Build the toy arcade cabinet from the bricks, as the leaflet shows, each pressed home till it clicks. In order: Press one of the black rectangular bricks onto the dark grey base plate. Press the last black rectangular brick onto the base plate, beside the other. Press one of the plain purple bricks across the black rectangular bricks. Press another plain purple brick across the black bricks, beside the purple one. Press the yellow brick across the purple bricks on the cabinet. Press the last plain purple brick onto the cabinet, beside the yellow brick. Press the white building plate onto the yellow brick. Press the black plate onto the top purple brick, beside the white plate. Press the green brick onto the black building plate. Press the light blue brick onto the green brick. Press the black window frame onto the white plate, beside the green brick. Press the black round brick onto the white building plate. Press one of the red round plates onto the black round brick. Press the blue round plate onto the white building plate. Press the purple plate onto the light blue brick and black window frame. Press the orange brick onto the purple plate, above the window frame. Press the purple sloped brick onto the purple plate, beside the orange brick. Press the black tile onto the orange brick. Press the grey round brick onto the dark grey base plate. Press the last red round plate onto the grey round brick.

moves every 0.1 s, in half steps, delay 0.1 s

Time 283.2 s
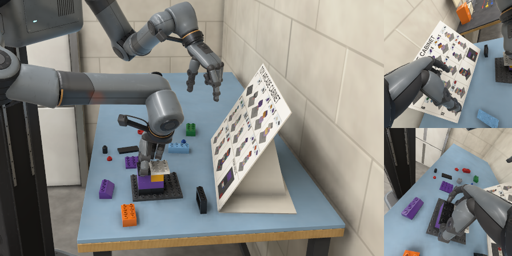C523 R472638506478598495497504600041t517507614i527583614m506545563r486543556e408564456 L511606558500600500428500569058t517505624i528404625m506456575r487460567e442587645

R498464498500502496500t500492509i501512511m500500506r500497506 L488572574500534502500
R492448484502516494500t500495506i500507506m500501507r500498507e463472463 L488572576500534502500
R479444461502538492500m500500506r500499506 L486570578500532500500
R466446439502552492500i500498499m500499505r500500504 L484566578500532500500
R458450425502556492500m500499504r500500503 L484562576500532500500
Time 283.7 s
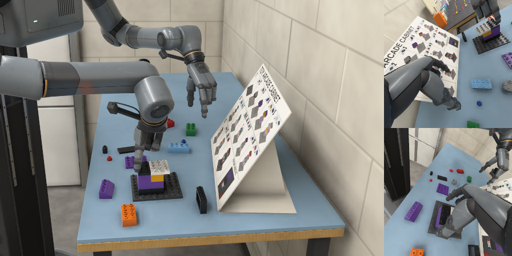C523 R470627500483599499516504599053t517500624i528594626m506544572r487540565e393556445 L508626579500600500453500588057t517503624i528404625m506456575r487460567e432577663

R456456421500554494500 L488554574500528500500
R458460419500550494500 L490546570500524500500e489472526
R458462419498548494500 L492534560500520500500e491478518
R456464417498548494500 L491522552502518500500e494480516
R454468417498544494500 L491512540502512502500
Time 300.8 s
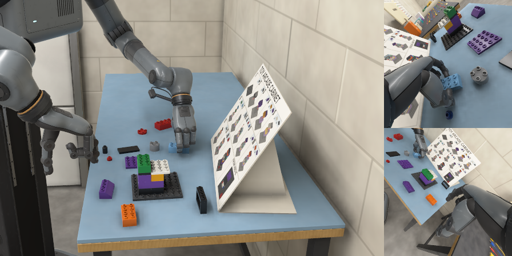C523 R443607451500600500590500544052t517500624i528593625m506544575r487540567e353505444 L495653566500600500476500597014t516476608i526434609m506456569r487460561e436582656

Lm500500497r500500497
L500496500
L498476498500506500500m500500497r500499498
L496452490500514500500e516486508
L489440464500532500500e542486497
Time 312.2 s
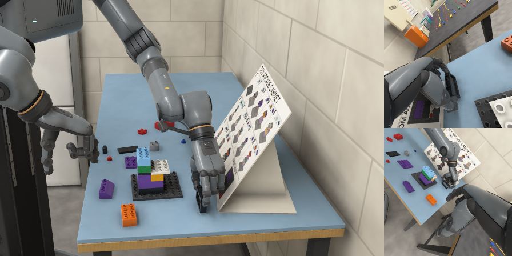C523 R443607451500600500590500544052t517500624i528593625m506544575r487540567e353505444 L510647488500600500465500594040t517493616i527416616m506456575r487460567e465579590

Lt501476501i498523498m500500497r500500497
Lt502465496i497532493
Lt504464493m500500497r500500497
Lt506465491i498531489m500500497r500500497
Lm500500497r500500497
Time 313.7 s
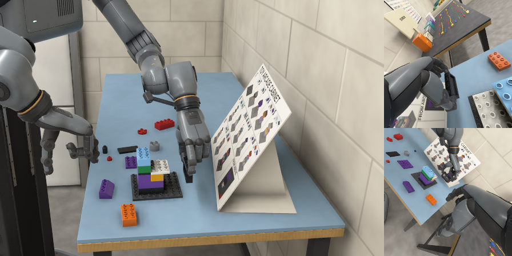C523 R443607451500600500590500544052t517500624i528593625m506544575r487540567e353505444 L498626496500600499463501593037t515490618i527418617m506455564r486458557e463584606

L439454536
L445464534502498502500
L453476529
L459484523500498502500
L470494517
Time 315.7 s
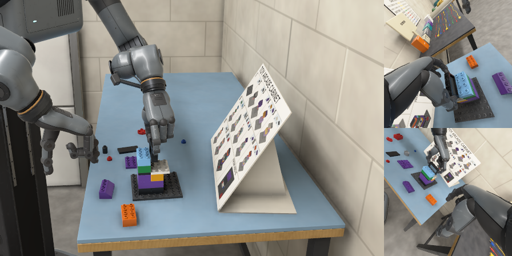C523 R443607451500600500590500544052t517500624i528593625m506544575r487540567e353504444 L480625507500600500462499593037t517491618i527418617m506455564r486457556e455589617

L500520500
L500512500
L498508500
L496506500
L496506500
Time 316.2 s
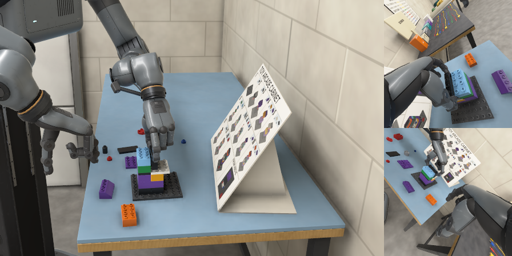C523 R443607451500600500590500544052t517500624i528593625m506544575r487540567e353504444 L480628506500600500462500593037t517491618i527418617m506455564r486457556e454590617

L498508500
L500506500
hold
hold
L500504504
R500500500 L498504504
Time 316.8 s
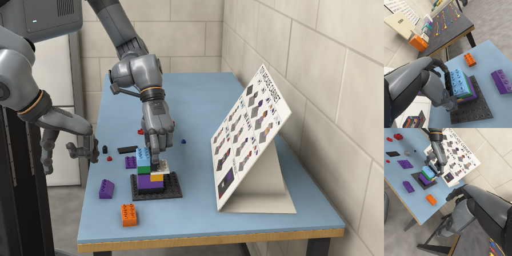C523 R443607451500600500590500544052t517500624i528593625m506544575r487540567e353505444 L479629507500600500462500593037t517491618i527418617m506455564r486457556e454590617

hold
L498502500
L500502498
hold
L502502500
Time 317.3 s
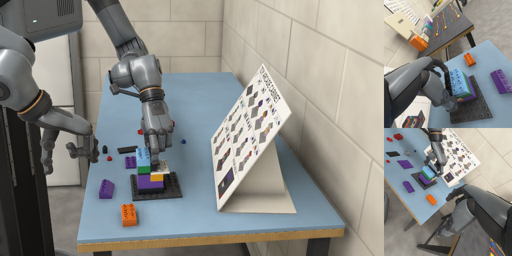C523 R443607451500600500590500544052t517500624i528593625m506544575r487540567e353504444 L479629506500600500462500593038t516491618i527419616m506455564r486457556e453590617

L504502502
L502502502
hold
L498506500
L500512500502500500500t507465492i497530490
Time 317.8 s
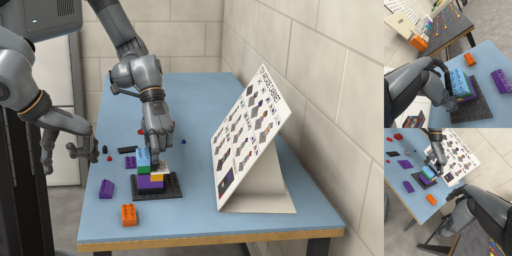C523 R443607451500600500590500544052t517500624i528593625m506544575r487540567e353504444 L479629506500600499462500593038t517491618i527419616m506455564r486457556e453590617

L500516502
L502520502
L502522502504500502500
L502524502
hold
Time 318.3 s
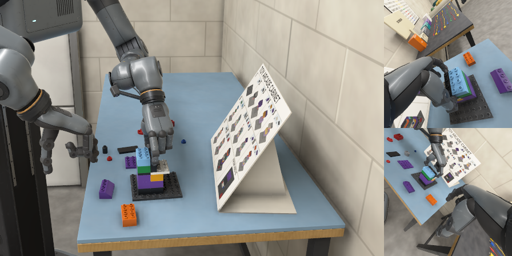C523 R443607451500600500590500544052t517500624i528593625m506544575r487540567e353504444 L479631506500600500463500593038t517492617i527420615m506455564r486457556e454590617

L502524504t503464493i498528491
hold
hold
L502512504t502473497i498521495e504496504
L502502506t501491500i499508499
L502502504t501501501i500500501
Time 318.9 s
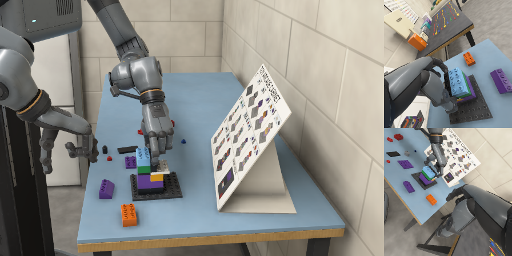C523 R443607451500600500590500544052t517500624i528593625m506544575r487540567e353504444 L479630506499600501462499593039t515493617i527420615m506455564r486457556e454589617

Lt501501502i500499503
Lt501501503i500499504
L500496502t500501503i500499504
L500472502t500505505i500495508m500500502r500501502
L500446502t500505504i500494507m500501505r500501505
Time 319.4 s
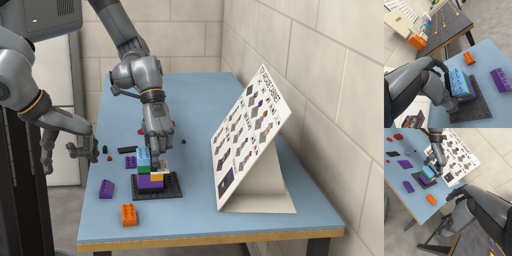C523 R443607451500600500590500544052t517500624i528593625m506544575r487540567e353504444 L479628507499600502462498593046t516497622i527415622m506455564r486458557e455589617

L496424506500494500500t501503502i501492503m500502507r500502506
L486418516500488500500t501501500m500501507r500502506
L465450543498480500500m500500506r500501505
L448492567500474500500
L438518580500472500500r500500502
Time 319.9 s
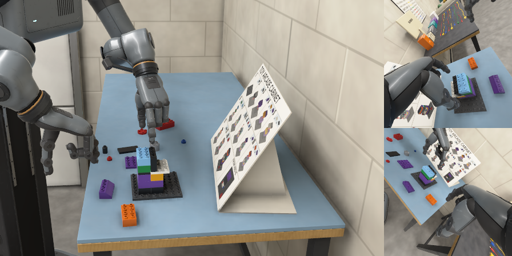C523 R443607451500600500590500544052t517500624i528593625m506544575r487540567e353504444 L473614516499600501450499586052t517500623i528407625m506457574r487460565e450591623

L436526580500474498500
L438534578500476500500m500500501r500500501
L440538578502476500500e428494576
L440540576502476500500e430486574
L440542574500478500500
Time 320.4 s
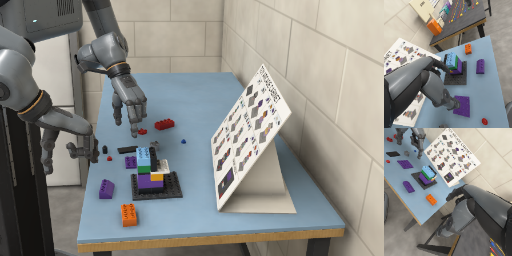C523 R443607451500600500590500544052t517500624i528593625m506544575r487540567e353504444 L456623537499600500431500572052t517500623i528407625m506456575r487460567e430591644

L442544574500478500500
L446542570500478500500
L452540559500480500500
L459538551502484500500e459468539
L467534543502486500500e471474529
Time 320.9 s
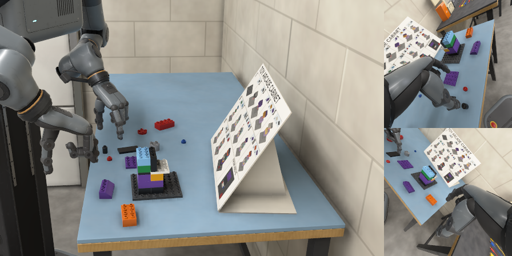C523 R443607451500600500590500545052t517500624i528593625m506544575r487540567e353504444 L442634555500600500418500557052t517501623i528407625m506456575r487460567e413581659

L477526531500486500500
L485522520500488500500
L490516514500492500500
L494508506
hold
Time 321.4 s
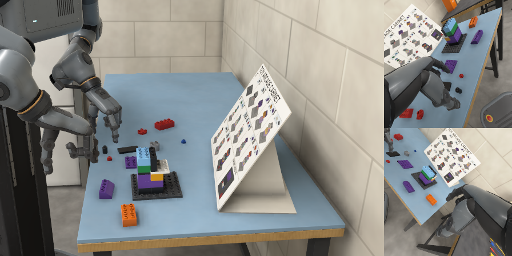C523 R443607451500600500590500544052t517500624i528593625m506544575r487540567e353504444 L438639560500600500413500550052t517501623i528407625m506456575r487460567e408578662

hold
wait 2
L500504500t500495498i500504498
L500510502t500490492i499510491
L500512502t500486485i499512486
L500510502t500489487i499511487
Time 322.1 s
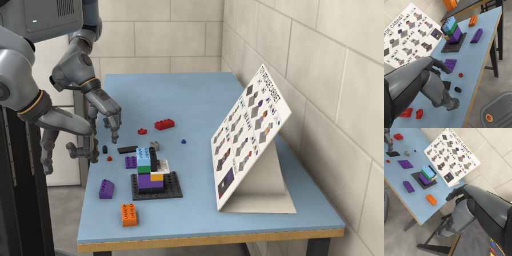C523 R443607451500600500590500544052t517500624i528593625m506544575r487540567e353504444 L438641561500600500413500550040t517492619i527416620m506456575r487460567e408579662

L500510500t500490492i499510492
L500514502t500499500i500502499
L500524502500500498500t501489497i499511496m500500498r500500498
L500534502t500496499i500503499m500499500r500499500
L500536500t501492497i500508497m500500499r500500499
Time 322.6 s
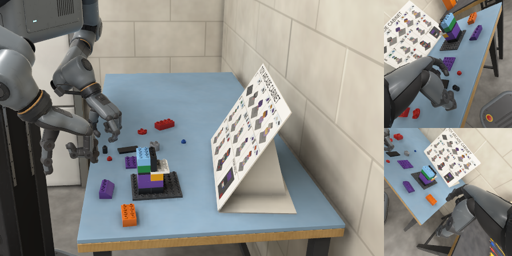C523 R443607451500600500590500544052t517500624i528593625m506544575r487540567e353504444 L438646561500600500413500550019t517478608i526430608m506456574r487460566e408579661

L500532500t500503500i500498501m500500501r500500501
L500524502t500501500i500502500
L500520502t499503501i500497502
L500514500
L500508500t500501500e508504498
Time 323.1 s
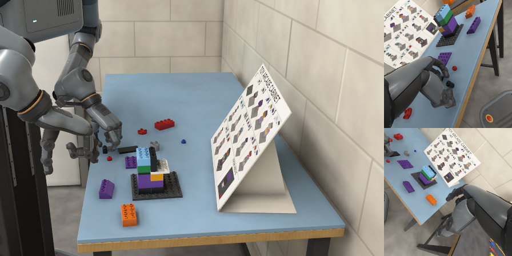C523 R443607451500600500590500544052t517500624i528593625m506544575r487540567e353504444 L438653561500600500413500550018t517478607i526431609m506456575r487460566e408580660

Li500499500e508502498
hold
L500500500
hold
Lt500498500i500503500
Lt500495500i500505500
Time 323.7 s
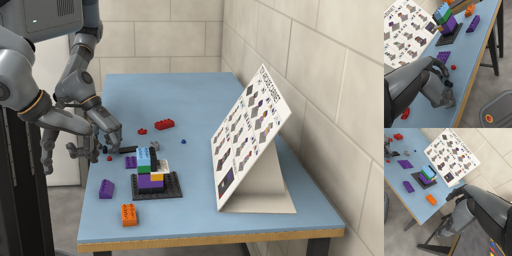C523 R443607451500600500590500544052t517500624i528593625m506544575r487540567e353504444 L438654561500600500413500550019t517478607i526430609m506456575r487460567e409580660

Li500505500
Li500505500
Lt500498500i500505500
Lt500498500i500505500
Lt500498500i500505500
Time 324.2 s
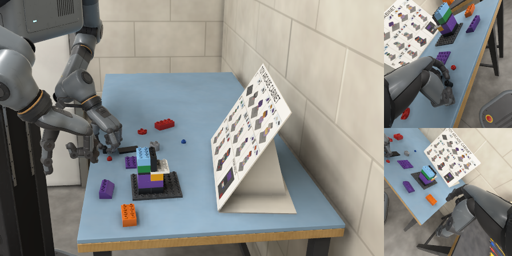C523 R443607451500600500590500544052t517500624i528593625m506544575r487540567e353504444 L438654561500600500413500550009t518473607i525438609m506456575r487460567e409580660

Lt500497500i500505500
Lt500497500i500505500
Lt500496500i500505500
Lt500500499i500502498
Lt501497498i500504497m500500498r500500498
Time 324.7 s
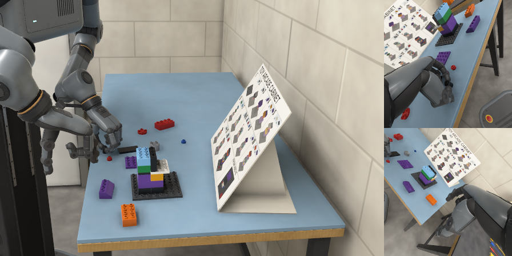C523 R443607451500600500590500544052t517500624i528593625m506544575r487540567e353504444 L438654561500600500413501550004t517470608i525443610m506456575r487460567e409580660

Lt501494497i500506496m500500497r500500497
Lm500500497
Lt501493498i500507497m500500497r500500497
Lm500500497r500500497
Lm500500497
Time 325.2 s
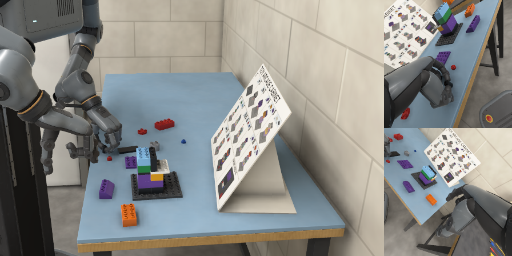C523 R443607451500600500590500544052t517500624i528593625m506544575r487540567e353504444 L438654561500600500413500550003t517470607i525443609m506456570r487460562e409580660

Lm500500497r500500497
hold
L500496500m500500497r500499497
L494470498
L494446494m500500497r500499498
